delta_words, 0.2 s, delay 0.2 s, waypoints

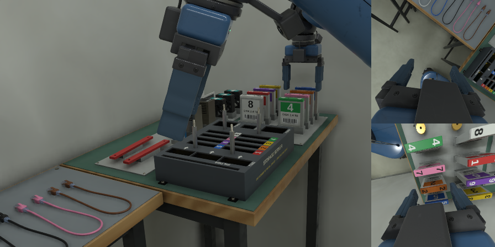R 335 237 1093, 0 100 0, -83 0 55, 84. L -13 115 422, -34 94 5, 16 0 99, 94. Base. Camera 352, -2 29 96, 100 7 0

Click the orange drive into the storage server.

R down 28 tipaway 0 L up 1 tipaway 0
